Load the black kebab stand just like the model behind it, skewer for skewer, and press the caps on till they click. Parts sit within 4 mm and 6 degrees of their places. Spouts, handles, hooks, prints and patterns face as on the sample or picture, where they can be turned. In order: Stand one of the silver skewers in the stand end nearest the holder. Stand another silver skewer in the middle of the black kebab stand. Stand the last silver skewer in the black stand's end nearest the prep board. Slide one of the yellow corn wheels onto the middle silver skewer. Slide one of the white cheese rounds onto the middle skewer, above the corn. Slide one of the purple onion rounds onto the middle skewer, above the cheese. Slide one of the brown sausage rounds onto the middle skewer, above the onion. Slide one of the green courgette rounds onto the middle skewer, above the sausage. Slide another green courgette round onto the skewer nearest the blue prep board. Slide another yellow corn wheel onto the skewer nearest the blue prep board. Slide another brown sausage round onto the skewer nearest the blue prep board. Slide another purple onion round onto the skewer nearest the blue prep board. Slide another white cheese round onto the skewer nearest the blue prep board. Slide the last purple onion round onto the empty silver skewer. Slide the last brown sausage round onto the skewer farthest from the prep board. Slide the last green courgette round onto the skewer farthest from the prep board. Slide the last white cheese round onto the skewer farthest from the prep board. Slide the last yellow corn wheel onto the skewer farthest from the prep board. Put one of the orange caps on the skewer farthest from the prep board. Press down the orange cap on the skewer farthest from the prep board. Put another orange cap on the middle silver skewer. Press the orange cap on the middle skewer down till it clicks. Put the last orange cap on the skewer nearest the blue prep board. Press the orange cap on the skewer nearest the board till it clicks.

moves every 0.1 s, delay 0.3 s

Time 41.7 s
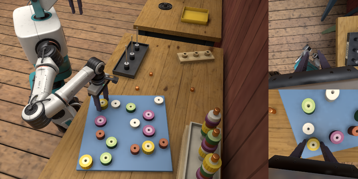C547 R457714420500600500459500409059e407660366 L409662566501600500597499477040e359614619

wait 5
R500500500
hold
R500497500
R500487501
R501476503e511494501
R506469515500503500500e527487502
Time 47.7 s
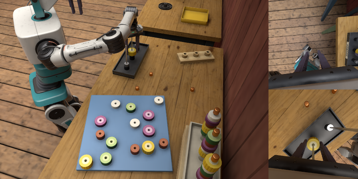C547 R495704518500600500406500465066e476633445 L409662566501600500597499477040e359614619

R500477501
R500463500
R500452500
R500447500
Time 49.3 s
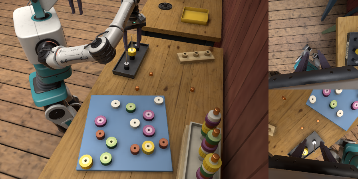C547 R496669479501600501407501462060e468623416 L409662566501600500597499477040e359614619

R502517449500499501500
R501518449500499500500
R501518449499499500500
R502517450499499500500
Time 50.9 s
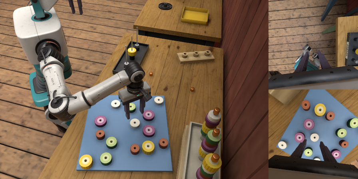C547 R499700393500600501410500456060e431656372 L409662566501600500597499477040e359614619

R500504500
hold
hold
hold
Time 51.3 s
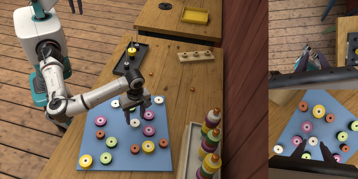C547 R499705391500600500410500456060e429658371 L409661566501600500597499477040e359614619

R500509501
R500518502
R500521502
R500518501
R500510500
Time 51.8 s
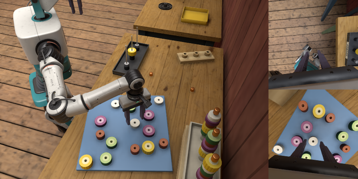C547 R499706391500600500410500456060e429658371 L409661566501600500597499477040e359614619

hold
R500500500
R500500500500500500496
hold
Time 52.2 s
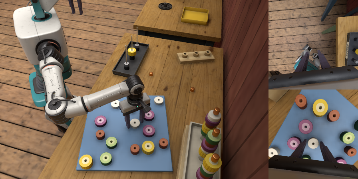C547 R499714391500600500410500456060e428658370 L409661566501600500597499477040e359614619

R500501500
hold
R500500500500500500496
R500500500500500500496
R500500500500500500496
R500500500500500500496
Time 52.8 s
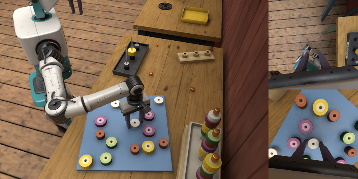C547 R499714391500600500410500456055e427658370 L409661566501600500597499477040e359614619

R500500500500500500496
R500500500500500500496
R500500500500500500496
R500500500500500500496
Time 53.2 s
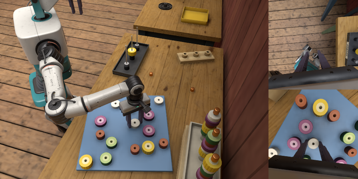C547 R499714391500600500410500456047e427658370 L409661566501600500597499477040e359614619

hold
R500500500500500500496
hold
R500500500500500500505
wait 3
R500499500
R500496500
R500487500
R500478503
R500470516
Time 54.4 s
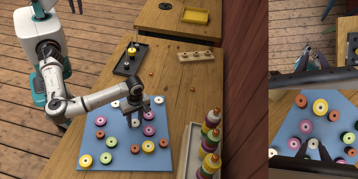C547 R499714391500600500410500456044e427658370 L409661566501600500597499477040e359614619

R499468531
R498475543500501501500
R498485550500502500500
R498489553
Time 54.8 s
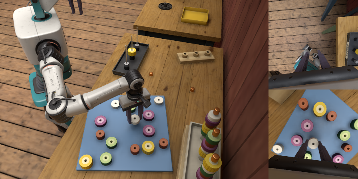C547 R499705394500600500410501456044e430657371 L409661566501600500597499477040e359614619

R498488553e523483514
R499485552501501501500e524479517
R499482551e525477519
R499479550501501500500
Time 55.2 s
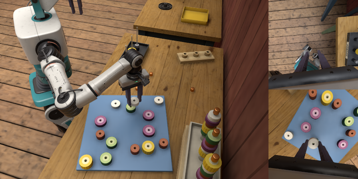C547 R498697415501600499409500458044e438652375 L409661566501600500597499477040e359614619

R498477549501501500500
R498477548
R498476548500501500500
R499475548
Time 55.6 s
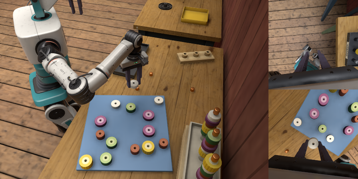C547 R498689437500600499409500459044e450643383 L409662566501600500597499477040e359614619

R499475548501501500500
R499476549501501500500e515476536
R498478549e513476539
R498480550500501500500e512479542
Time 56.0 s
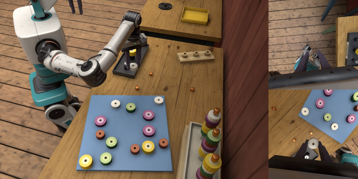C547 R497678458500600499408499461044e460633397 L409661566501600500597499477040e359614619

R499482551e510482544
R499486552501501499500
R499489552501501499500
R498491553
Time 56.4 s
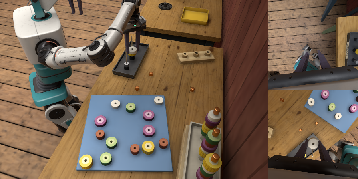C547 R496668480499600499407499462044e467623415 L409661566501600500597499477040e359614619

R498494552501501500500
R499500544
R500505534501501499500
R500509519
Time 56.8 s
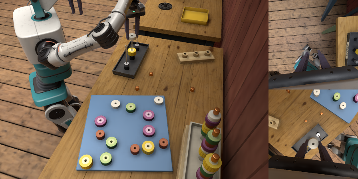C547 R496663503500600499407499463044e470617436 L409661566501600500597499477040e359614619

R500509506
R500506500500500500500
R500504500
R500502500
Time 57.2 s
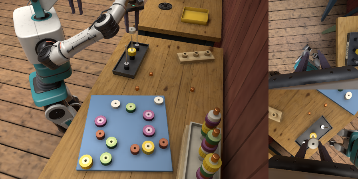C547 R495665518500600500406500465044e470617450 L409662566501600500597499477040e359614619

hold
hold
hold
R500507500
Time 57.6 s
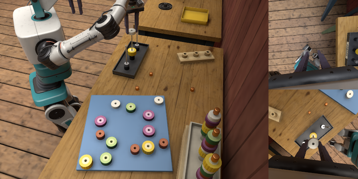C547 R495667518500600500406500465044e470618450 L409662566501600500597499477040e359614619

R499514500
R500519500e502504495
R500521500
R500526500
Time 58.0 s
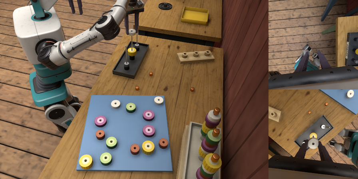C547 R495669518500600500406500465044e471618450 L409662566501600500597499477040e359614619

R500533500
R500536500
R500536500
R500534500
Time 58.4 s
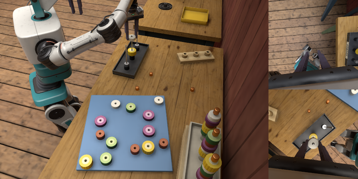C547 R495679518500600500406500465044e472621448 L409661566501600500597499477040e359614619

R500531499
R500525499
R500518500
R500510500
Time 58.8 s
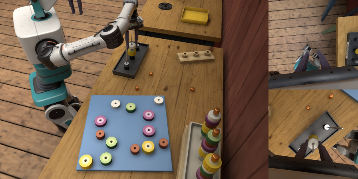C547 R495693518500600500406500465044e475627446 L409662566501600500597499477040e359614619

hold
R500508500
hold
R500507500500500501514
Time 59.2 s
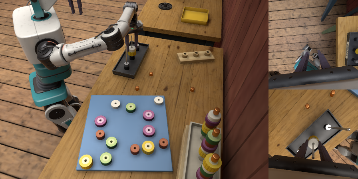C547 R495697518501600500406501465043e476630446 L409661566501600500597499477040e359614619

R500504500
R500501500500500500518
hold
R500499500
hold
R500497501
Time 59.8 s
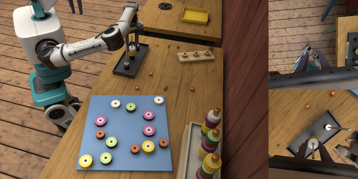C547 R495697518500600500406500465056e476630446 L409662566501600500597499477040e359614619

R500488501
R500476500
R500461500
R500450499500500500507e491477505
